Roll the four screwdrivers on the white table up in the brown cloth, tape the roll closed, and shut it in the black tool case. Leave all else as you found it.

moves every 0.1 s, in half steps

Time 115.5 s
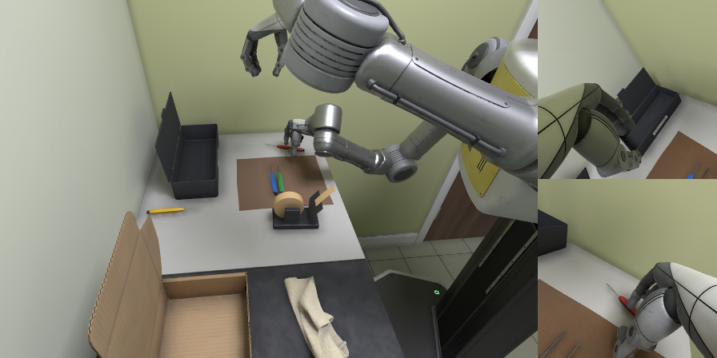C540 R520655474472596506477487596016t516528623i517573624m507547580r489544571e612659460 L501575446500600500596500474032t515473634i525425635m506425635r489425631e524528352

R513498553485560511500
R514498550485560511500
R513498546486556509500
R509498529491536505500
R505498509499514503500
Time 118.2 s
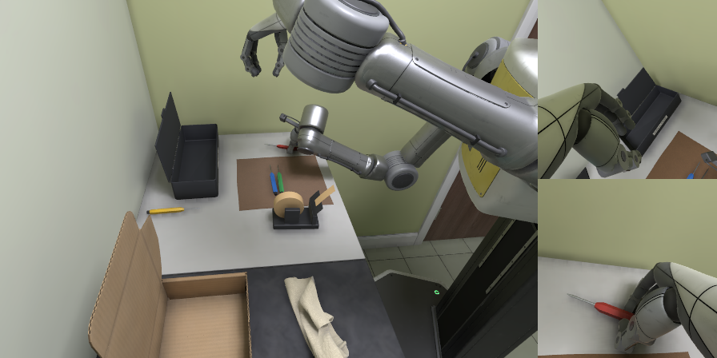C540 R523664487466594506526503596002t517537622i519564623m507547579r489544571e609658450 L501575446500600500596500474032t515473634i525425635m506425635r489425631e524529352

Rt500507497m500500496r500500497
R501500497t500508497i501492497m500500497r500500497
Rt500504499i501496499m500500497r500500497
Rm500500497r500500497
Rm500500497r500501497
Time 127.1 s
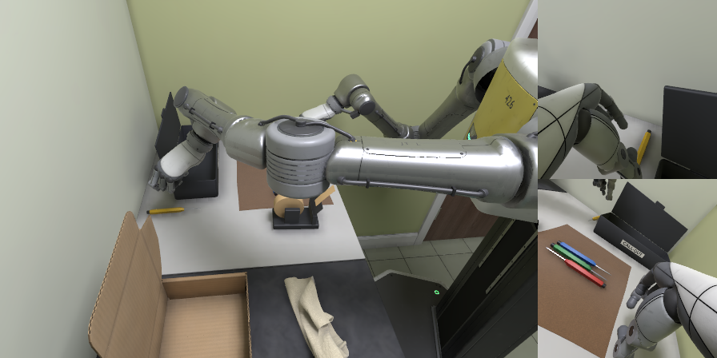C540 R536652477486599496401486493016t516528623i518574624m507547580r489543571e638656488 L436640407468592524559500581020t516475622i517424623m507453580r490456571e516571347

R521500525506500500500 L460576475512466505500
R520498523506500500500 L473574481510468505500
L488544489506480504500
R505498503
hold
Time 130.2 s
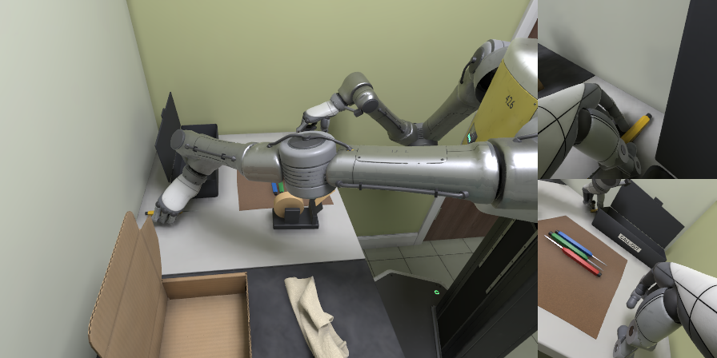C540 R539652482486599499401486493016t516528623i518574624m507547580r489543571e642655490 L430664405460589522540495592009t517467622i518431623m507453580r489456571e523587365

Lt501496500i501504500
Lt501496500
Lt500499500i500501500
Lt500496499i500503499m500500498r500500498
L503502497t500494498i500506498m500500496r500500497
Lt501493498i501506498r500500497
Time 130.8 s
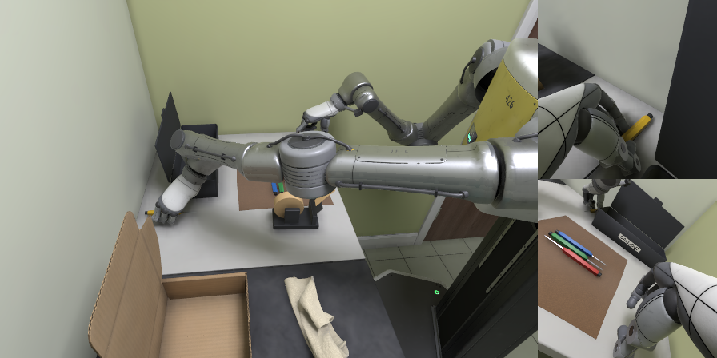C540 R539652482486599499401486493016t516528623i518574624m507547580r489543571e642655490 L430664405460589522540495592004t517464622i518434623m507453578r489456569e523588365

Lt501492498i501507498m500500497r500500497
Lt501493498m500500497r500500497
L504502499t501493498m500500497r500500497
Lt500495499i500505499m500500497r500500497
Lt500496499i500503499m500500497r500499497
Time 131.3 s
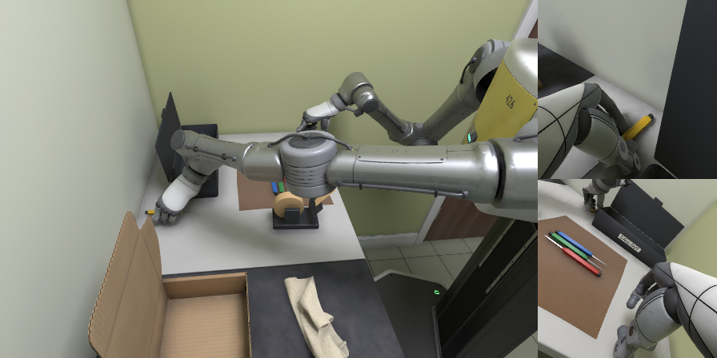C540 R540652482486599499401486493016t516528623i518574624m507547580r489543571e642655490 L430664405460589522540495592003t517463622i518434623m507453573r489456565e523588365

hold
hold
L505492496
L504482494
L505470490t500496499i501504499m500499501r500500501
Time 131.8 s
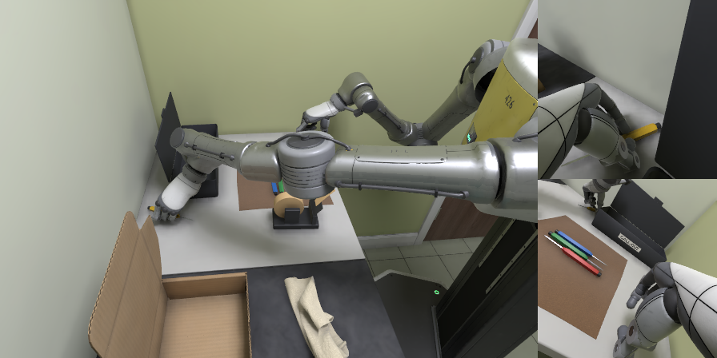C540 R539652482486599499401486493016t516528623i518574624m507547580r489543571e642655490 L430662405460589522540495592000t518461621i519436622m507453571r489455563e522587364

L508462487m500499500
L510458484i500502500
L508460485i500503499r500499499
L505474490i500502500m500500499
Lt500499500
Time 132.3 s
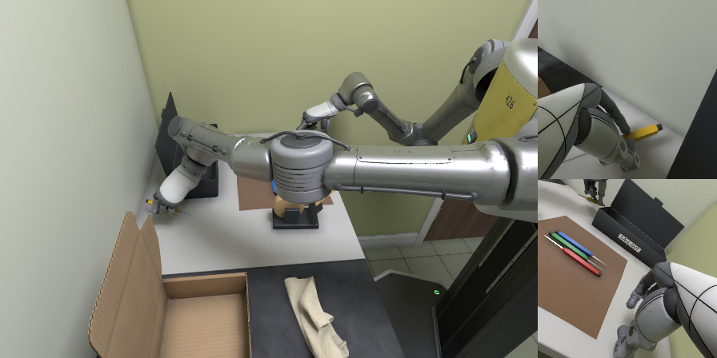C540 R539652482486599499401486493016t516528623i518574624m507547580r489543571e642655490 L432654402460589522540495592000t518461622i519436623m507452571r489454563e518580354

Lt500498500m500500501
Lr500500501
L503488497t500497499i500503499
L503440497499508503500t500497499
L501390497499518503500t500496499m500500499
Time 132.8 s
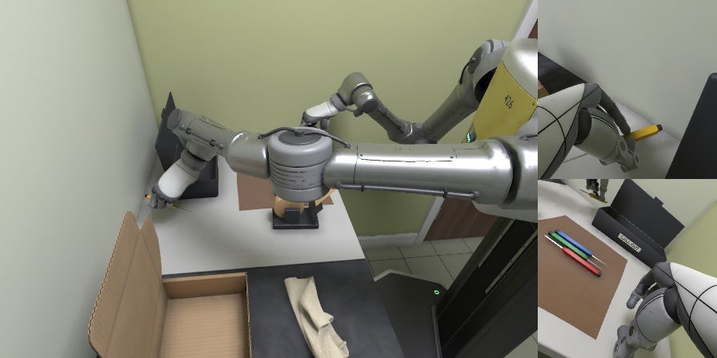C540 R539652482486599499401486493016t516528623i518574624m507547580r489543571e642655490 L432646402460589523544496590000t518461622i519436623m507452572r489454564e517577352

L501364496497522503500i501504498r500500499
L506360498497524503500t500495498i501506497m500499498r500500498
L521368508497524503500t500494498m500499498
L543384518497526503500t500493497i501507497m500499498r500499498
L577426536497526503500t501492497i502508497m500500498
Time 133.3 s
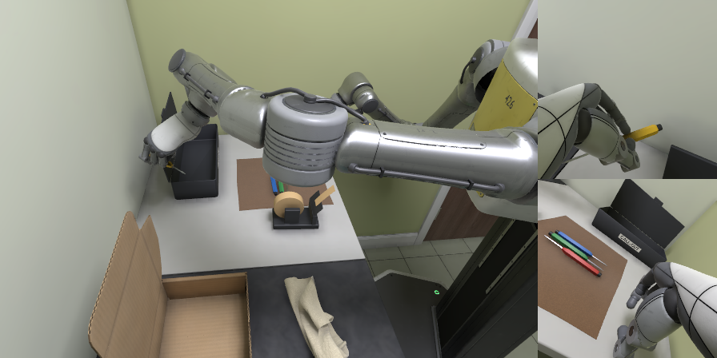C540 R539652482486599499401486493016t516528623i518574624m507547580r489543571e642655490 L438613405463588529563501578000t518460622i519437623m507451569r489454561e515556337

L606466550497524503500t501491497i502509496e501476485
L620490558496524501500t501491497r500500499e501490497
L623498561496522501500t501490497i501509496
L623500561496522501500t501490497
L625500561496522501500
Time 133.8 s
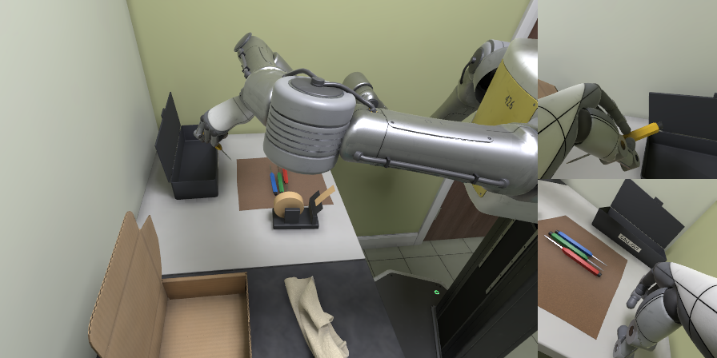C540 R539652482486599499401486493016t516528623i518574624m507547580r489543571e642655490 L470611422467588534578505563000t518460623i519437623m507452568r489454560e516550337

L625500561496522501500
L623500561496522501500
L623500561497522503500
L625502561497522503500
L624502559496524501500
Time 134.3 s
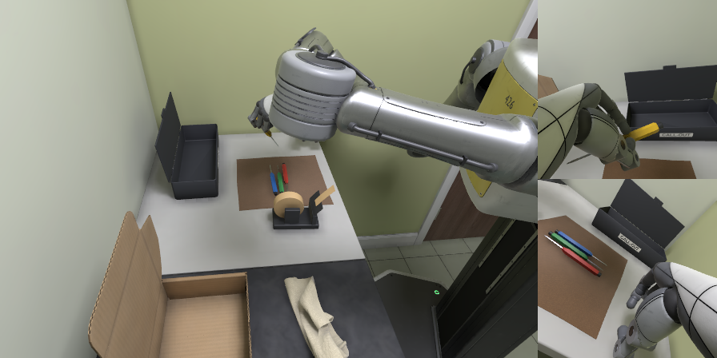C540 R539652482486599499401486493016t516528623i518574624m507547580r489543571e642655490 L502611439471588537589510545000t518460623i519437623m507452568r489454560e518547351

L619508556496524501500
L599542548497526503500t501492496i502508496
L575580537497526503500t500493497i501507497
L542610518496526501500t501494497i501506497
L513626502497524503500t501493497i501507497e494582508
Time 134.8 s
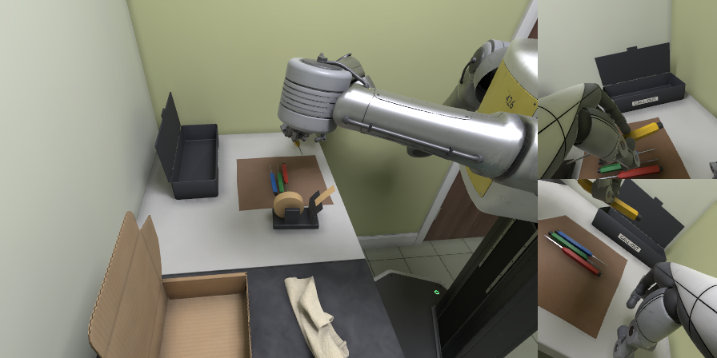C540 R539652482486599499401486493016t516528623i518574624m507547580r489543571e642655490 L522630450478589539596514523000t518460622i519437623m507452568r489454560e521554366

Re499500496 L501630496499522503500t501492497
L500624494499520503500t501491496i502508496
L501600496499516503500t501491496i501509496
L499570498499510503500t501491496
L501554496t501491496
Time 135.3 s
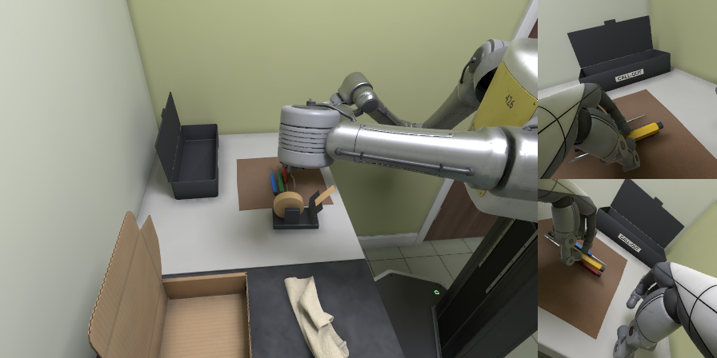C540 R539652482486599499401486493016t516528623i518574624m507547580r489543571e642655490 L522657450482590540598516508000t518460622i519437623m507452568r489454560e521573366

L499540496t501491496
L499522496t501492497i502507497
Lt501495498i501505498
Lt501496498i501504498r500500501
Lm500500501
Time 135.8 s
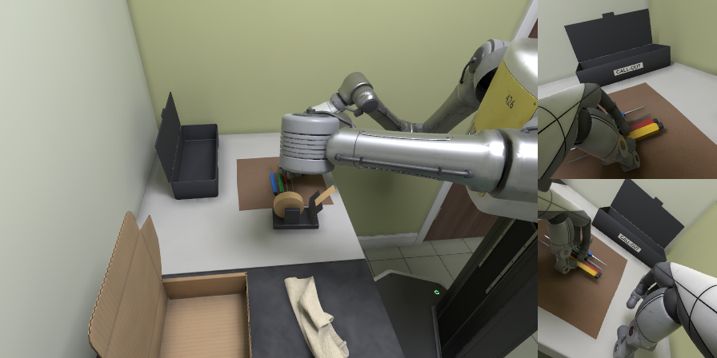C540 R539652482486599499401486493016t516528623i518574624m507547580r489543571e642655490 L522662450482590540598516509000t518460622i519437623m507452568r489454560e522577367

Lm500500502r500501502
hold
L499498496
hold
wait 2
Lt500498499i500502499
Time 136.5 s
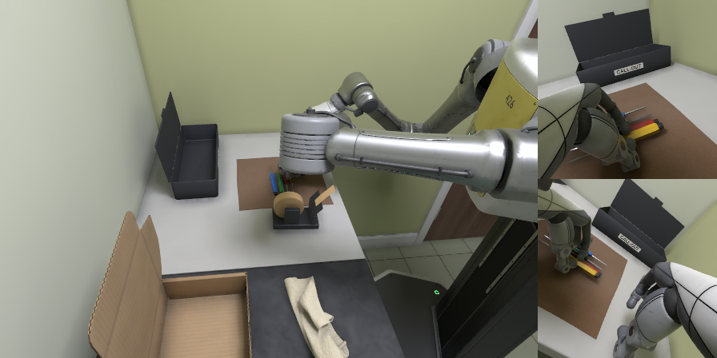C540 R539652482486599499401486493016t516528623i518574624m507547580r489543571e642655490 L522662449482590540598516509000t518460622i519437623m507452570r489455562e522577367

L501494497t500499500i500501500
L501492497t500501500i500499500
L501492497
L501490497t500501500i500498500
L501482497t500502500
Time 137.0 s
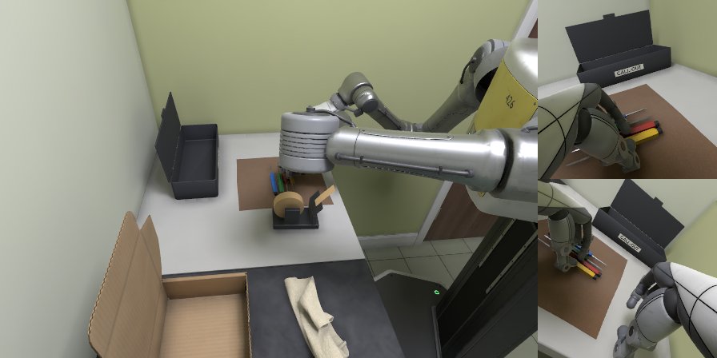C540 R539652482486599499401486493016t516528623i518574624m507547580r489543571e642655490 L522660449482590540598516509001t518461622i519436623m507452570r489455562e521576366

L501462497t499506500i499495500m500501505r500501504
L501444497t499509500i499492500m500500506r500501506
L501460497t499508500m500500507r500501506
L502484499m500501505r500501505
Lm500501504
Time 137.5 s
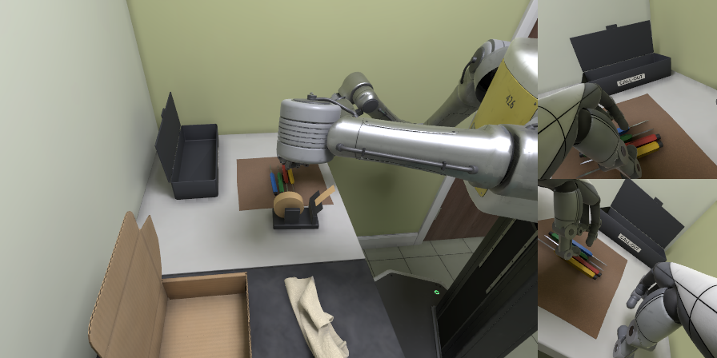C540 R540652482486599499401486493016t516528623i518574624m507547580r489543571e642655490 L522652449482590540598516509014t516470622i518428623m507452577r489456569e520570365

Lt500501500
Lt500501500i499499500r500500501
Lt499503503i499495505m500500505r500500502
Lt497513510i501483511m499497522r500502514
Lt494527512i502470512m498476545r498490541
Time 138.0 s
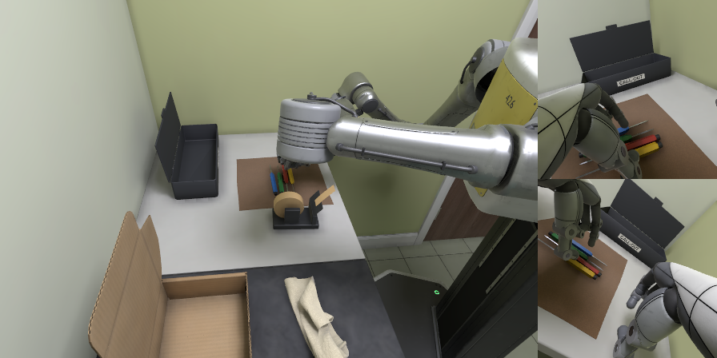C540 R539652482486599499401486493016t516528623i518574624m507547580r489543571e642655490 L522652449482590540598516509028t514479629i517415632m506453594r489459579e520570365

Lt494532508i504468506m499443549r497460557
Lt496526501i506482501m501445532r498433545
Li506491498m502462510r499446520
Lm501481500r502471502
Lm500490500r502486498
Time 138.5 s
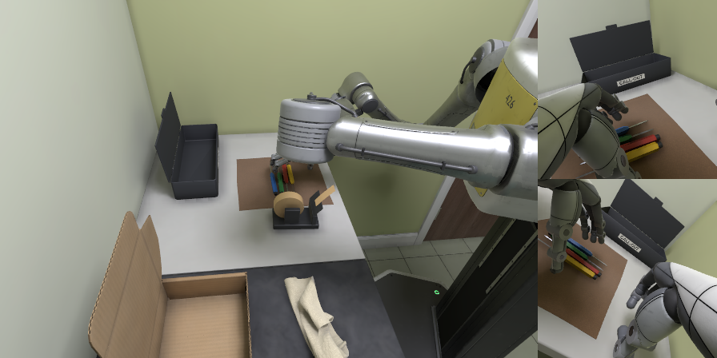C540 R539652482486599499401486493016t516528623i518574624m507547580r489543571e642655490 L522652449482590540598516509103t509509633i525388635m507391635r488394632e520570365

Lt500501500
Rt500499501i500501502m500500501 Lr501494499
Rt498493506i500510508m500499510r500499506
Rt496480511i502524512m498514535r499502528
Rt494468510i505532509m499544551r498523552
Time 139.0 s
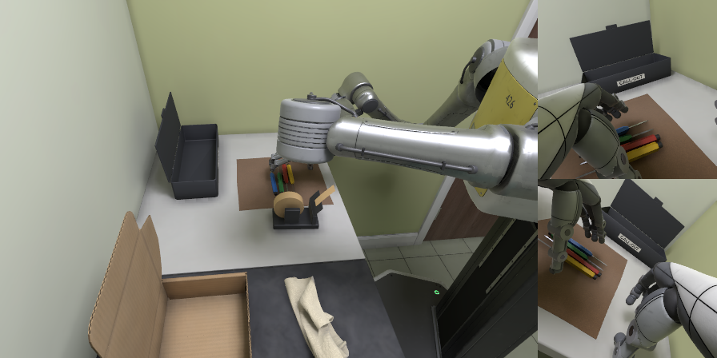C540 R539652482486599499401486493029t514521629i518585632m506546593r489541580e642655490 L522652449482590540598516509104t509510633i525388634m506387635r489387631e520570365

Rt495471504i506524503m500558543r498559553
Rt497481500i505511500m501547520r500562532
Ri503506499m501525503
Rt499496499m501513499r502518499
Rr501510499
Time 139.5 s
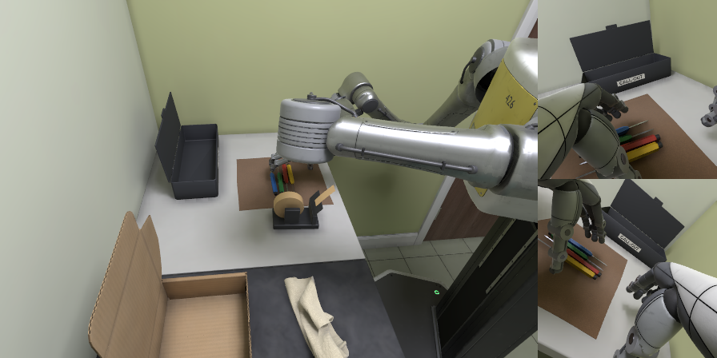C540 R539652482486599499401486493103t509491633i524611635m506610635r489607632e642655490 L522652449482590540598516509104t509510633i525388634m506387635r489387631e520570365

hold
R500498494500498500500t501505501i500499500m500493500r500496499 L506498492497502499500t501496501i500507501m500503500r500504500
R498498488501494497500t501509501i500495500m500489501r500490500 L513498481492502496500t501492501i500510501m500507500r500507500
R497500484502492493500t502512501i500492500m500487501r500489500 L519498473490502495500t502490501i500512501m500510500r500510500
R495500485502492493500t502511500i501495499m500489500r500490500 L520498470488502495500t502489500i500511500m500511500r500511500
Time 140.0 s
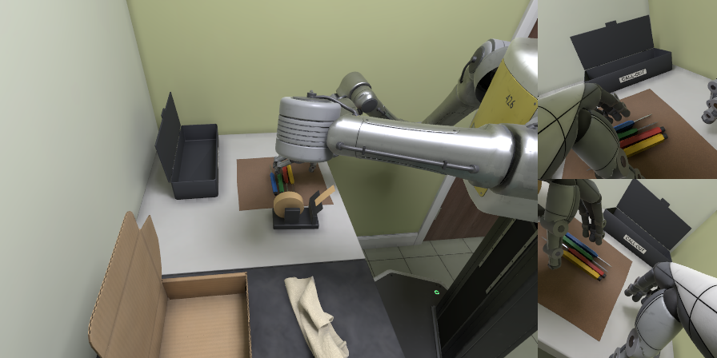C540 R539652480490599499401490488084t510501634i524602637m507600636r489601631e640655491 L525652445485592535599514507087t510501634i525399636m506396635r489395631e520568364

R495500485500492494500t502510500m500489500r500490500 L522500470486502496500t502491500i500511500m500511500r500511500
R497500484500492494500t502509500i500496499m500489500r500489500 L521500472488502495500t502491500i500511500m500511500r500511500
R497500484500492494500t502510500i500493499m500489500r500489500 L521498472488502495500t502491500i500511500m500511500r500511500
R497500484501494496500t502510500i500490500m500489500r500489500 L521498472488502495500t502490500i500511500m500511500r500511500
R498502486501494496500t502510500i500490500m500489500r500489500 L521500472486502494500t502491500i500511500m500511500r500511500
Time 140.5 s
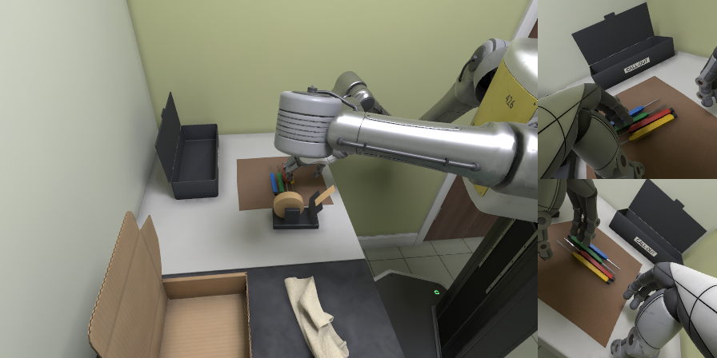C540 R538653476495600499402495482056t513516634i525592636m507583636r489584631e636653493 L530652438489596525599510503055t513486634i525417636m506413635r489413631e520566364

R498502488501494496500t502509500i500489500m500494500r500489500 L520500470486502494500t502491500i500510500m500511500r500511500
R496502489501494496500t501509500i500489500m500494500r500495500 L520500470488502495500t502491500i500506500m500511500r500510500
R498502488501494496500t500502500i500489500r500496500 L522500472488502495500t501491500i500504500m500505500r500505500
R498502488501496497500t500503500i500495500 L521500472488504495500t501497500m500504500r500504500
R499504492501496497500t500503500i500495500 L519500475488502495500t501497500
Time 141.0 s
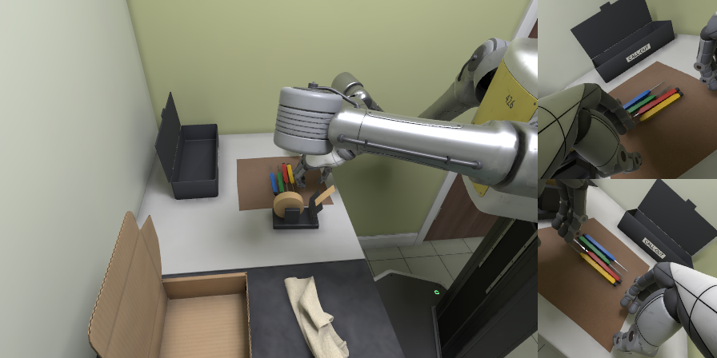C540 R537654474499600500403499477037t514524634i525578636m507575636r489576631e633652493 L536653430494599514600506500034t514475634i525425636m506424635r489424631e520564363

R500506494i500498499m500498499 L519500475488502495500i500502499
R501506496t500507499i500495499m500497499 L517500476488502495500t500493499i500504499m500503499
R501506496t500500499i500499500m500499500 L515502476488502495500t500499500i500499500m501500500
R501506496t500499500m500501500 L518502477491502497500m500499500
R501506496i500500501 L517502480491502497500
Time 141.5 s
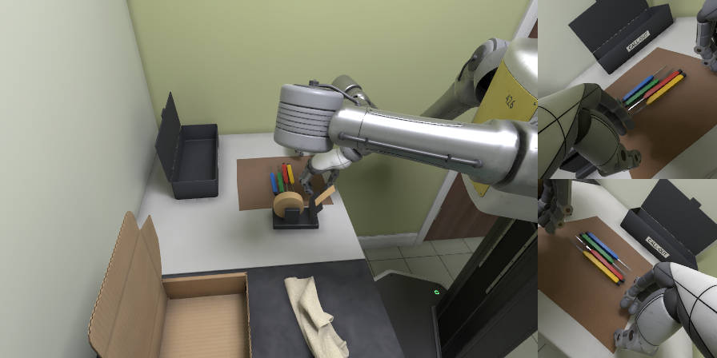C540 R537657473499600500403499476032t515527634i525575635m507574635r489575631e633653493 L541654424498600504600502498031t515473634i525426635m507425635r489425631e520563363

R501506496m500501500 L513504483492502496500t500501500
R501506497499498498500 L510508486495500497500
R501504497 L506510492497500499500
R499504498 L503512495
R501504497 L501512496
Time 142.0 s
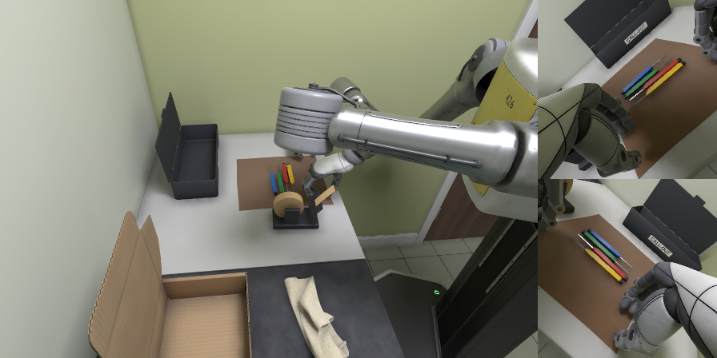C540 R537659473500600500403500475032t515526634i525574636m507575635r489575631e634653493 L542656422500600500600500497032t515473634i525425635m506425635r489425631e520564364

R501504497 L503512495
R501504497 L503512497
L501510497
R501502497 L501508497
R501502497 L501506497
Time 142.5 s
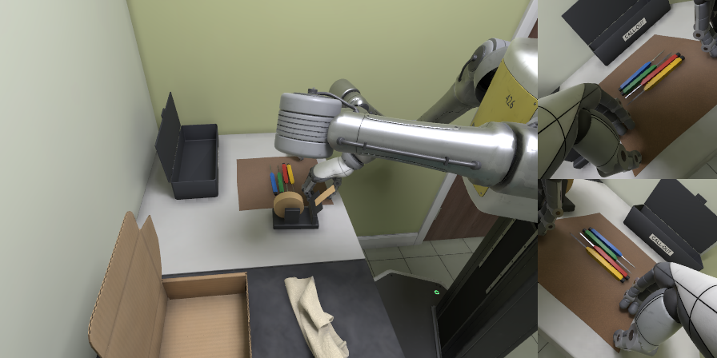C540 R537660473500600500403500475032t515526634i525574636m507575635r489575631e635653492 L542659421500600500600500497032t515473634i525425635m506425635r489425631e520567364

R501502497 L501506497
R501502497 L502506499
R501502497 L502506499
R501502497
L501500497
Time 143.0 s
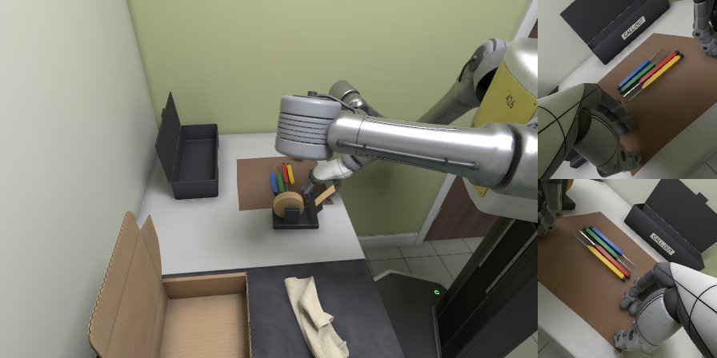C540 R537661473500600500403500475032t515526634i525574636m507575635r489575631e635654492 L543661422500600500600500497032t515474634i525425635m506425635r489425631e520568365

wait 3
R501500497
R501502497 L501502497
R501502497
R501504497
Rt500501500i500501499 Li500501500
R502502499502500499500
hold
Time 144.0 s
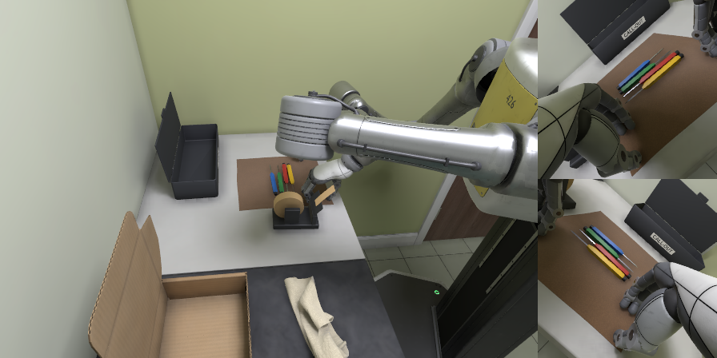C540 R537661473500600500403500475032t515527634i525575635m507575635r489575631e635654492 L542661421500600500600500497032t515473634i525426635m506425635r489425631e520568364

R499502498 Lm500501500
hold
Lt500499501
Rt500503500i500498500m500497500r500496500 Lt500497500i500503500m500503500r500503500
R497502499t501504500i500497500m500495500r500495500 L499502498t501495500i500505500m500505500r500505500
R495502497r500495500 L495504497t501494500i500505500
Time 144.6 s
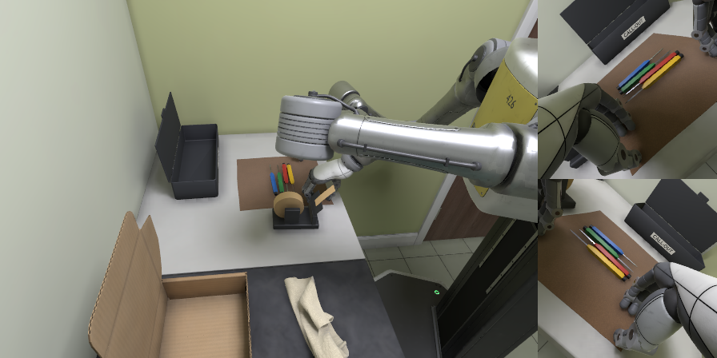C540 R537661473500600501403500475029t515528634i525573635m507572635r489572631e635653492 L542661422500600500600500497028t515472634i525428635m506428635r489428631e520568364

R494502496t501504500i500497500m500495500r500495500 L495502497i500505500m500505500r500505500
Rt501504500i500497500m500495500r500495500 L495502497t501495500i500505500m500505500r500505500
R495502497m500495500r500495500 L495504497t501495500i500505500m500505500
R495504497t501504500i500497500m500495500r500495500 L495504497t501494500i500505500m500505500r500505500
R495504497t501504500m500495500r500495500 L495504497t501494500i500506500m500505500r500505500
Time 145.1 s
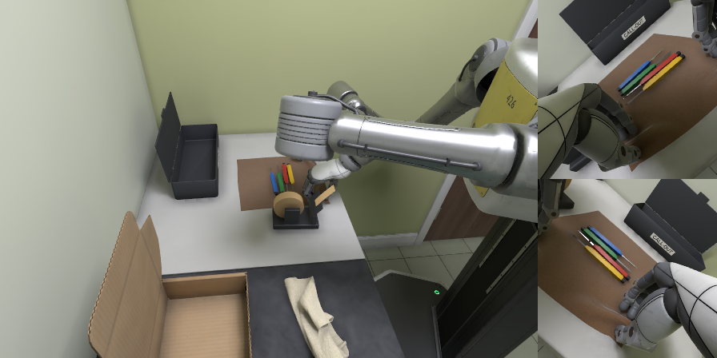C540 R535661472500600501403500475019t516532634i525569635m507565635r489565632e633653492 L541661422500600500600500497016t516467635i525435636m506436635r489435631e520567363

R494502496i500497500m500495500r500495500 L492504496t501493500i500506500m500505500r500505500
R494502496t501504500i500497500m500495500r500494500 L492504496t501493500i500506500m500505500r500505500
R495504497t501504500m500495500r500494500 L493504498t501492499i500506499m500505500r500505500
R495502497i500497500m500495500r500494500 L493504498t501491499i500506500m500505500r500505500
R495502497t501504500i500497500m500495500r500494500 L493504498t501492499i500506499m500505500r500505500
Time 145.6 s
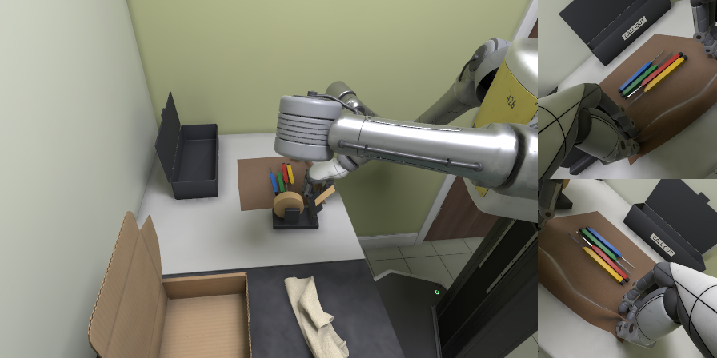C540 R534661472500600500403500475007t516538634i525565635m507557635r489556632e632653492 L540661422500600500600500497001t517460635i525443636m506443636r489443631e519567363

R495504497i500497501m500495500r500495500 L493502498t501493500i499506499m500505500r500505500
Rt501504501i500497501m500495500 Lt501493499m500505499r500505500
Rt501504500i500496500 L497504497t501489497i499505498m500503499
R501504497t501505500i500495500 Lt503478492i497512496m500506497
Rt500502499i500494499 Lt504468486i495517492m499508495
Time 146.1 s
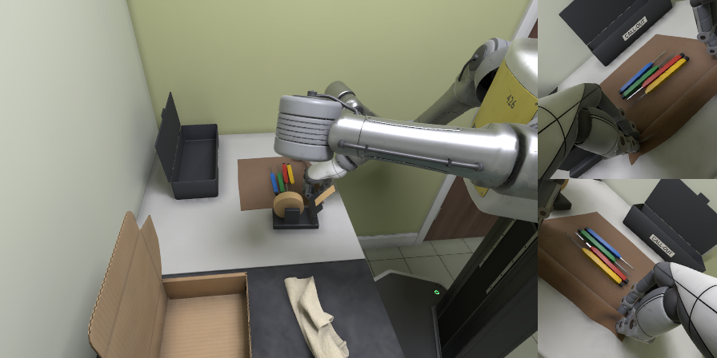C540 R533661472500600501403500475000t517540635i525560635m507553636r489551632e631653491 L539661422500600500600500497000t517458636i526446636m507447636r489449631e519567362

Ri500495500 Lt504466485i494518492m499509495
R499502498i500495499 L499500498t504466485
R497488499i500495499 L497486497t504466485
R493470498t501507498i499497499m500497499 L492470496t504467485
R489458497500500500500t502518494i498493497m499494497 L488460495500500500500t504467485
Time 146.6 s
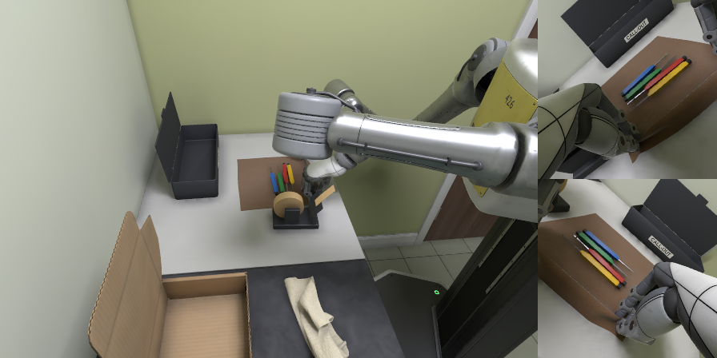C540 R532658472500600500403500475000t517539635i525554635m507552636r489551632e629652492 L538658421500600500600500497000t517457636i527448635m506447635r489449631e519564361

R484460495499500496500t503528489i496487494m499491495 L484460495501500496500t504467485
R475466493501500491500t504530487i497485493m499490494 L475468495500500494500t504467485
R467472494503500489500t504530487 L467474494501500489500t504467485
R463474495501500489500t503529487 L463476495503500489500t504467485
R465476495501500491500t503529487i493490495 L465478495503500489500t504467485
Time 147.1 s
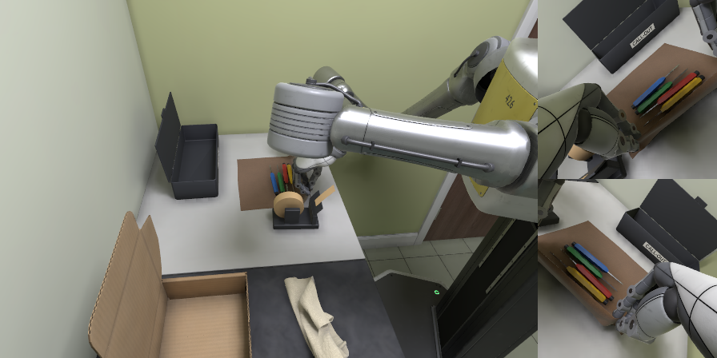C540 R526651471507600501403507475000t517542634i529551634m509553636r489551632e614647494 L531650421506600501600494497000t517457636i527448635m506447635r489449631e517557352

R480484496502500493500t503529487 L482486495t504467485
Rt503529487i493489495 Lt504467485
Rt503529487i495486493 L501498497t504467485
Rt503529487 Lt504467485
Rt503529487 L501498497t504467485
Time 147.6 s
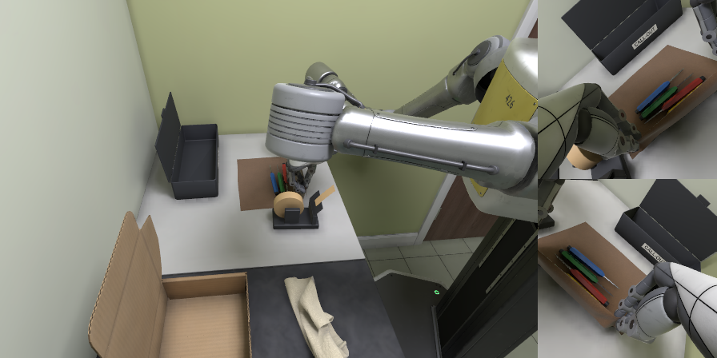C540 R522648471511599502404511475000t517542634i527553635m509554636r489551632e610645494 L528648420510599501599490497000t517457636i527448635m506447635r489449631e516556349

Rt503529487i494487494 Lt504467485
R501500497t503529487 Lt504467485
R501500497t503529487 L503500497t504467485
Rt503529487i498484493 Lt504467485
Rt503529487 Lt504467485
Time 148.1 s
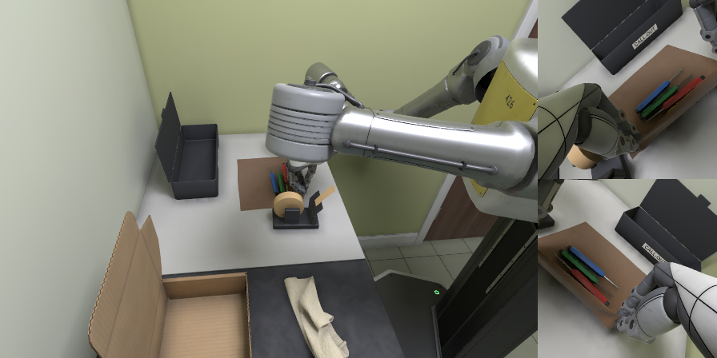C540 R522649470511599502404511475000t517542634i524555635m509554636r489551632e610645494 L528648420510599501599490497000t517457636i527448635m506447635r489449631e516556349

Rt503529487 Lt504467485
Rt503529487i493489494 Lt504467485
R497498499t503529487 L497500497499500498500t504467485
R476504497501500496500t503529487 L477504495500500494500t504467485
R454510494501500491500t503528487 L453510492501500491500t504467485
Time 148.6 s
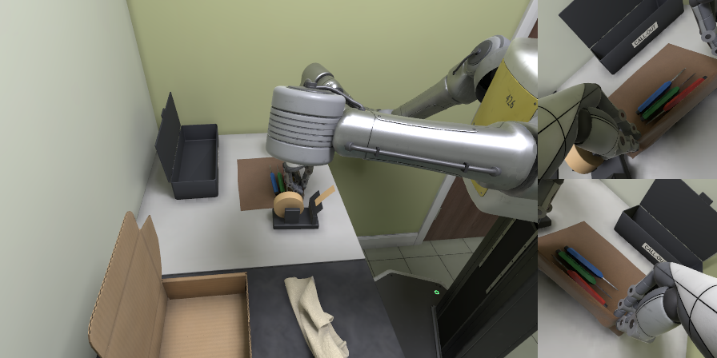C540 R520649470512599502404512475000t517543634i527553635m509554636r489551632e608644494 L526649420512599501599488497000t517457636i527448635m506447635r489449631e516557347

R443512491501500489500t503528487i494487494 L440514490503500489500t504467485
R443514491501500489500t503528487 L443516491503500489500t504467485
R456518493501500491500t503528487 L456518493501500489500t504467485
R472522497501500491500t503528487i495485493 L470522493501500491500t504467485
R485524499502500493500t503528487 L482526495501500491500t504467485
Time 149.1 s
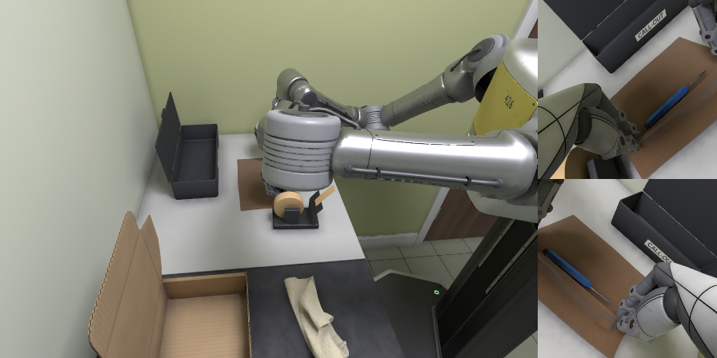C540 R507655469524597503406523475000t517543634i525555635m509554636r489551632e595639491 L513654418523597502597477497000t517457635i527448635m506447636r489449631e515561339

R489524499503500495500t503528487 L491526497502500493500t504467485
R495516497501500497500t503528487 L497518497t504467485
Rt503528487 Lt504467485
R504498499500500500500t503528487 L501500497500500500500t504467485
Rt503528487 Lt504467485
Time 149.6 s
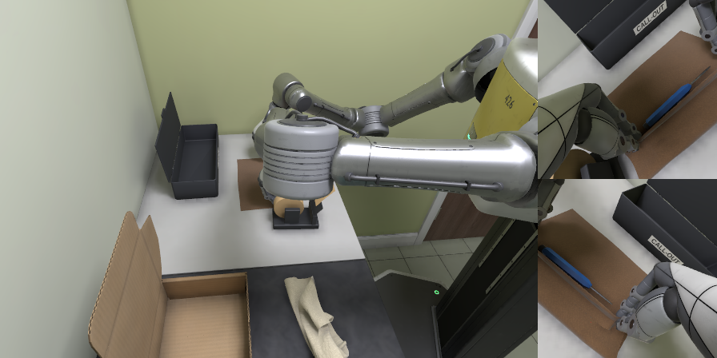C540 R506658468526597503407526475000t517543634i523555636m509554636r489551632e594638490 L512658418525597503597475497000t517457635i527448635m506447636r489449631e515564338

Rt503528487 Lt504467485
R500498500t503528488 Lt504468485i493515493
R498498501t502518492i499492496m497495496r499506500 L499498498t502479491i496507497m500502498r499494501
R496496499t499499498i501508500m498509499r499514500 L495496497t499500497i498493500m501488500r499485501
R493496498t498486500i501516501m499515500r500522500 L493496498t498515499i499481501m501480500r500482500
R492496496t497482501i501519500m499521501 L493496498t497519499i499480500m500482500r500480501
